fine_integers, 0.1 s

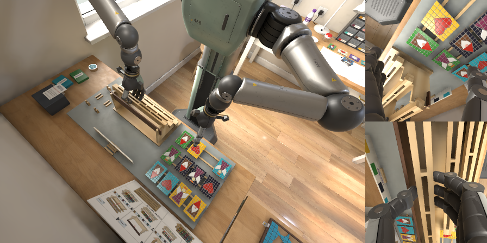R 461 -146 1038, 15 1 -99, -99 1 -15, 18, tips 0 -19 144, 23 16 146, 0 17 146, -23 17 147. L 394 178 1042, 9 -16 -98, 83 55 -1, 126, tips 0 76 145, 23 -74 147, 0 -74 147, -23 -74 147. Base. Camera 776 296 1742, -45 -23 -86, -60 79 11
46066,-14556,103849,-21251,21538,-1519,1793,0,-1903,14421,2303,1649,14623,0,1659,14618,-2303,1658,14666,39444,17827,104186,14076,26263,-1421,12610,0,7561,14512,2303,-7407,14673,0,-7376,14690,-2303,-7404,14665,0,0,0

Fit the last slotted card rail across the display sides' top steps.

46039,-14519,103759,-21241,21522,-1508,333,0,706,13128,2303,202,14071,0,212,14063,-2303,107,14093,39426,17818,104193,14075,26261,-1416,12610,0,7547,14520,2303,-7397,14681,0,-7367,14697,-2303,-7394,14673,15,-1,0
